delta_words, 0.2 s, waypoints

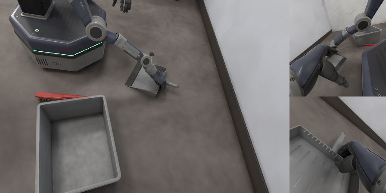R 268 893 677, 12 99 -3, 96 -12 -26, 0, tips 17 50 117, 21 62 124, 4 61 123, -13 67 121, -28 73 109. L -46 603 1003, -20 86 -47, -51 32 80, 96, tips 15 12 123, 21 -106 124, 4 -106 125, -13 -107 122, -28 -104 102. Camera 921, 16 83 53, 98 -19 0

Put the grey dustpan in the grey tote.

R up 2 tipaway 0t502515492i499485495m501494498r500497500l500498500 L right 0
